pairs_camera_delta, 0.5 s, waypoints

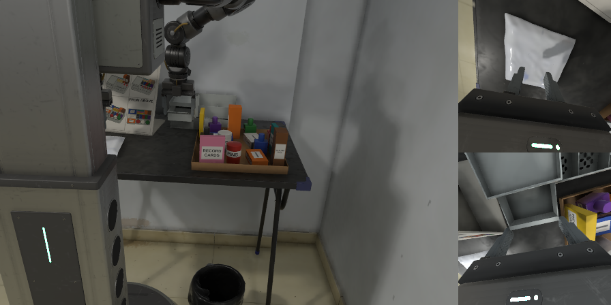R -189 -154 1249, -5 87 49, 100 6 -1, 93. L -444 -90 1099, -6 91 40, 99 1 11, 40. Base. Camera 1193, 6 -91 -41

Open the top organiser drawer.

R: position x=-3 y=+28 z=-63 rotation rx=-0.3 ry=-0.2 rz=+0.0 grip=-5 | L: position x=+0 y=+0 z=+0 rotation rx=+0.1 ry=+0.1 rz=+0.0 grip=-10 | base forward=+0 left=+0 turn_left=+0.0
